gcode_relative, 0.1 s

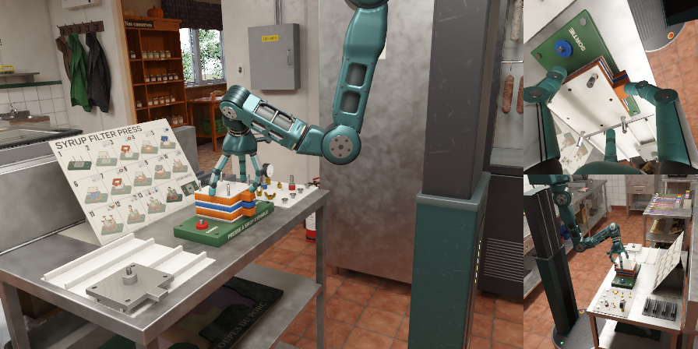R 397 63 109, 2 0 -100, -54 84 -1, 115, tips 0 -79 153, 27 16 151, -75 43 151. Base. Camera -231 902 435, 53 -80 -27, -84 -54 -4

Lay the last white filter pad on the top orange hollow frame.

G91 G1 X1.0 Y3.9 Z10.7 A0.0 B-0.4 C0.8 S91.6
M100 (thumb) 0.0 2.2 -0.1
M100 (middle) 2.9 -1.6 0.3
